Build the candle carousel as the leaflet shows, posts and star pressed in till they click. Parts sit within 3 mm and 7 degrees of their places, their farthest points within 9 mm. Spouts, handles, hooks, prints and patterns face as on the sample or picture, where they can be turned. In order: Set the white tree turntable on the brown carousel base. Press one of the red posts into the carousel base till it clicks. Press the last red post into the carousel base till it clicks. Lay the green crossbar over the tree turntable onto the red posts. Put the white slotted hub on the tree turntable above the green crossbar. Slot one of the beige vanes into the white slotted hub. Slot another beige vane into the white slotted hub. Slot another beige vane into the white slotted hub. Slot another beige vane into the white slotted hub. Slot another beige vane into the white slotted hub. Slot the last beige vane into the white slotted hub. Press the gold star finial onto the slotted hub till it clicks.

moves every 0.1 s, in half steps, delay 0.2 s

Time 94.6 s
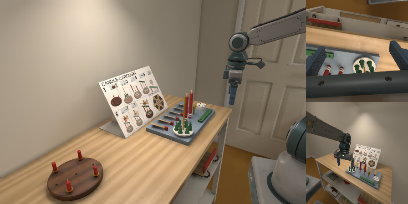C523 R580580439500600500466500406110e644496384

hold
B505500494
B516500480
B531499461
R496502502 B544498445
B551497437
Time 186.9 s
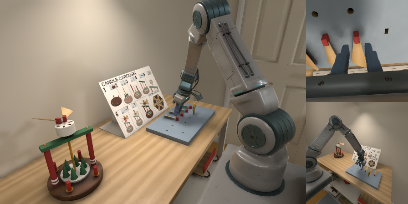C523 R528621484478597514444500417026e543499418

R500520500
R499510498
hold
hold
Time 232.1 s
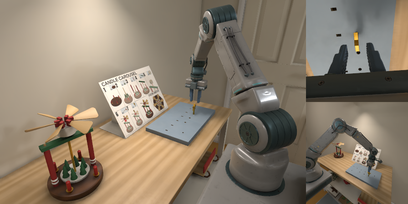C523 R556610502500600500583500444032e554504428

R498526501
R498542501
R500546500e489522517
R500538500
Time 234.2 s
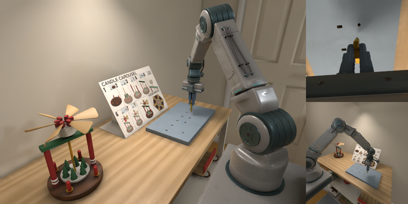C523 R547609494500600500582500442008e550500423

R406446417499506498500
R406446417497508499500
R408446416498508501500e484468425
R408446416498508501500
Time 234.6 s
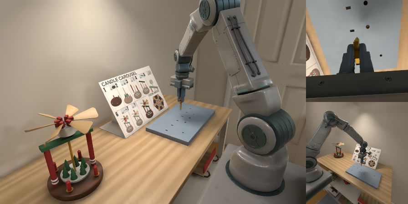C523 R530599479500600500579500439008e546493410

R406446417500508500500
R406446417500508500500
R408446416498508501500
R406446417498508501500
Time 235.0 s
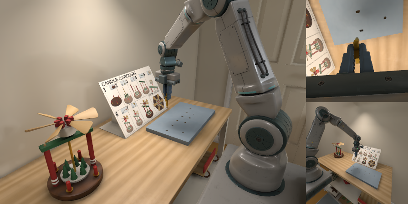C523 R509587459500600500575500434008e544485392

R406448417500508500500
R407446419500510500500
R408446416498510501500
R406446417498508501500
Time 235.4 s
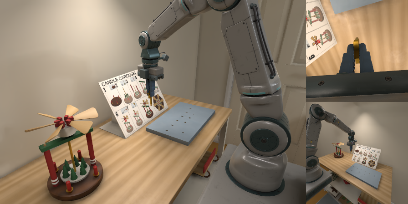C523 R489575442500600500571500429008e544483383

R406448417500508500500
R406450417500508500500
R405452415498508501500
R405456415498508501500
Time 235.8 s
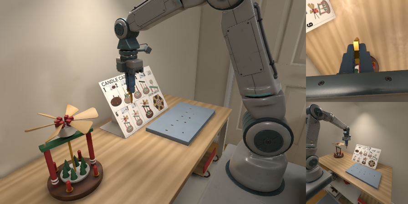C523 R472566427500600500566500425008e542483379

R404460413500508500500
R403466412500508500500e441524475
R402470413500506500500
R401476411500506500500
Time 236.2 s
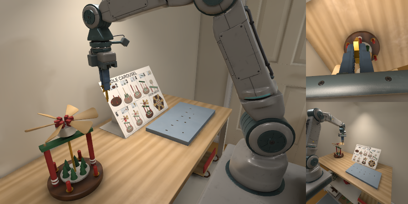C523 R450555406501600500561499421008e530487374

R403482414498506501500
R417500424498504501500
R437516443499504503500
R465528469
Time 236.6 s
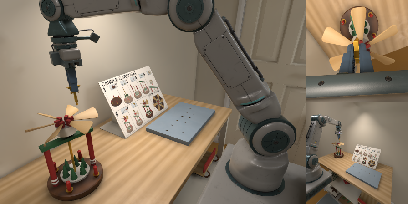C523 R430552389501600499558499419008e515497370

R487528489
R499520498500500500500
R500510500
hold
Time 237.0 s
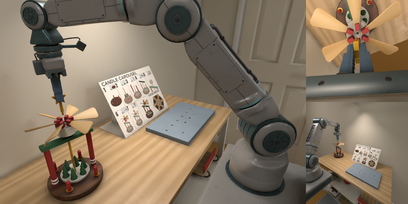C523 R425557384500600499557499418008e512499368

hold
hold
hold
R502512499
R501524497501500502500
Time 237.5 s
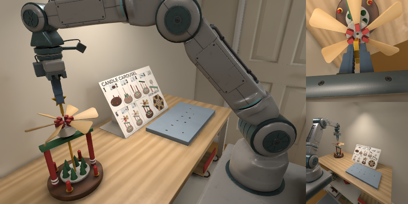C523 R425558384500600499557499418008e512500368

R501532497
R502532499
R500526500
R500518500
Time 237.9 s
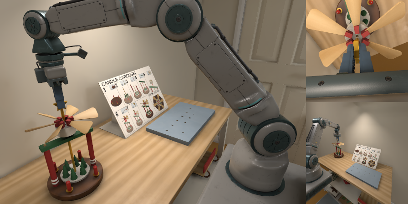C523 R426564384499600500557500418008e512499368

R500516500
R500518500
R500512500
hold
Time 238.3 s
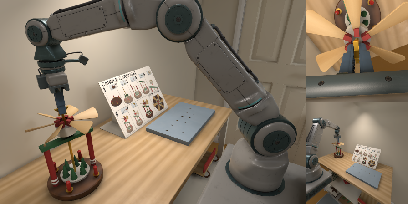C523 R426567384499600500557500418008e512499368

R500506500
hold
hold
R500514500
R500520500
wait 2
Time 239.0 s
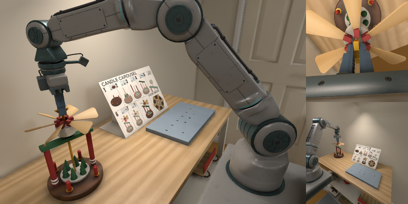C523 R426567384499600500557501418008e512499368

R500518500
hold
hold
R500510500499480498500
